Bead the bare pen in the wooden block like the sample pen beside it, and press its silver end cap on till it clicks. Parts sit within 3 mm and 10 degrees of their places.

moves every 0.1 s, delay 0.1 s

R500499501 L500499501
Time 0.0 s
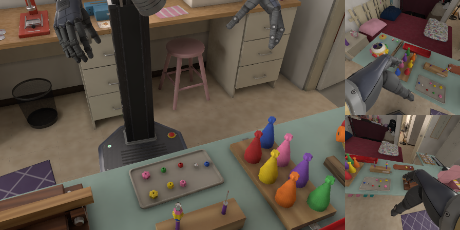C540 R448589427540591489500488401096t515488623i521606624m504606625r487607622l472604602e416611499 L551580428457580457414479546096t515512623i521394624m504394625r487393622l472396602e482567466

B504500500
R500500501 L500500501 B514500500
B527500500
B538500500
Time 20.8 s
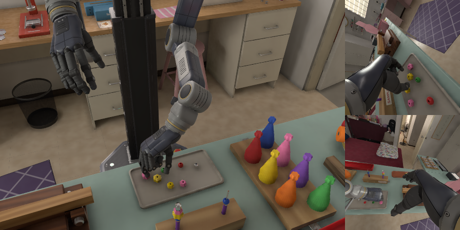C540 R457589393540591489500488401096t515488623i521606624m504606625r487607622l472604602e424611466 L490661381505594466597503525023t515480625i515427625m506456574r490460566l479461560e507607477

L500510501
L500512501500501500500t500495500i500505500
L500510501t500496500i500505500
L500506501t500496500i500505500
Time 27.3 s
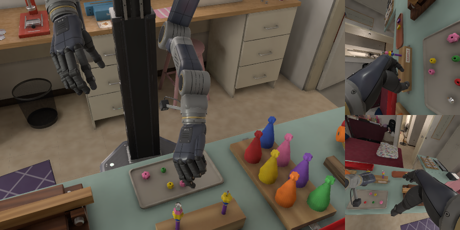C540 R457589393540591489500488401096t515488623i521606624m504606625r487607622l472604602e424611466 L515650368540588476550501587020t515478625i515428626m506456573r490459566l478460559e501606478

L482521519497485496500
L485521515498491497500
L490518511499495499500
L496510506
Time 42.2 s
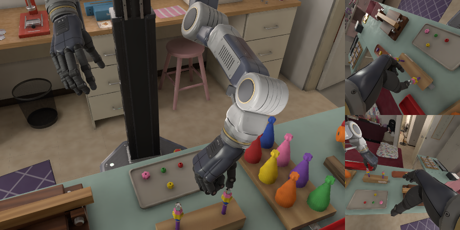C540 R457589393540591489500488401096t515488623i521606624m504606625r487607622l472604602e424610466 L525631347528596490595474514018t515476625i515430626m507456574r490460566l479461559e520573426

hold
hold
L500500502
hold
hold
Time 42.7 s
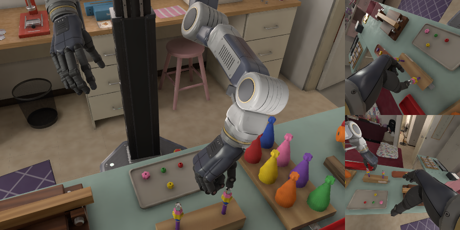C540 R457589393540591489500488401096t515488623i521606624m504606625r487607622l472604602e424610466 L526631347527596490596474514018t515476625i515430626m507456574r490460566l479461559e520574426

hold
L500501502
L500504502
L500506502
L500506502
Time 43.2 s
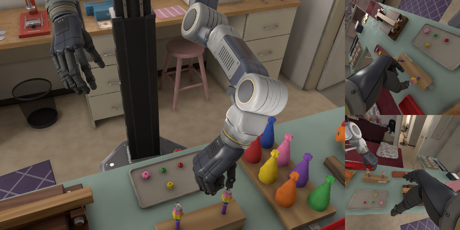C540 R457589393540591489500488401096t515488623i521606624m504606625r487607622l472604602e424610466 L525632347527596490596474514018t515476625i515430626m507456574r490460566l479461559e520574427

L500507503
L500509503
L500511503t503497500
L500512503
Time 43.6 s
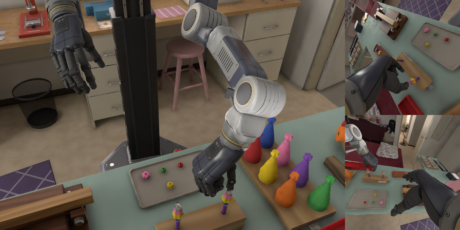C540 R457589393540591489500488401096t515488623i521606624m504606625r487607622l472604602e424610466 L525633348528595489595474514020t513478625i515430626m507456574r490460566l479461559e520574427

L500513503t504495499i500501499
L500515504t505493499
Lt506491500
L500514504502500502500t507490500
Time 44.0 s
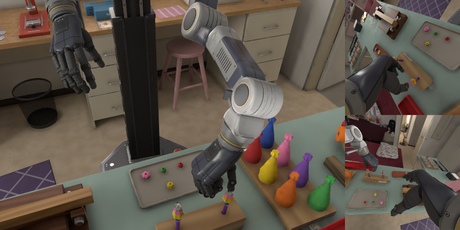C540 R456589394540591489500488401096t515488623i521606624m504606625r487607622l472604602e424610466 L525634347529595489595473515023t512482624i515431625m507456574r490460566l479461559e521574427

Lt507488500
L501513504t508487499
L501509504t508486499
L501504504t509486499
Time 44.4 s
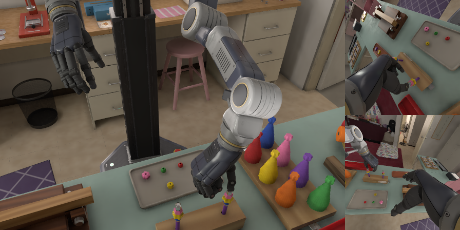C540 R456589393540591489500488401096t515488623i521606624m504606625r487607622l472604602e424610466 L525634347530595489595472515022t512481624i515431625m507456574r490460566l479461559e520574427

L501500504t508487499
L501496503
L500492503
L499488502t502497500
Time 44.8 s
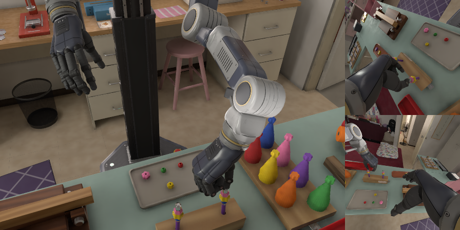C540 R457589393540591489500488401096t515488623i521606624m504606625r487607622l472604602e424611466 L526633348529595490595473514011t519470624i515431625m507456574r490460566l479461559e520574427

L499491502t498504500
Lt495508501
L500499502t495508501
hold
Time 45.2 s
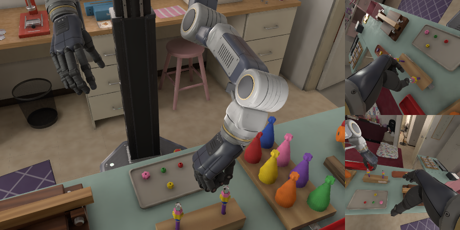C540 R457589393540591489500488401096t515488623i521606624m504606625r487607622l472604602e424610466 L525630348528596490595474514012t518471624i515431625m507456574r490460566l479461559e520574427

hold
L500488505498500501500t499504500i500496500
L500477509496501502500t500512500i500488500
L500474517492501503500t500520500i500480500e483518514
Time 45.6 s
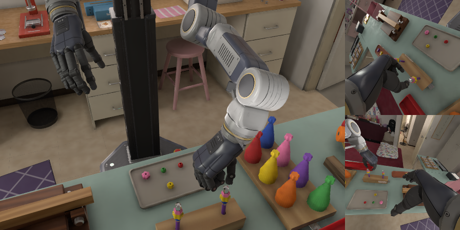C540 R457589393540591489500488401096t515488623i521606624m504606625r487607622l472604602e424610466 L525628348527596489596475515018t515476625i515430625m507456574r490460566l479461559e519575427

L501475524489501504500t500521500i500480500
L501477530487502504500
L501479534485503505500
L501482539485503506500
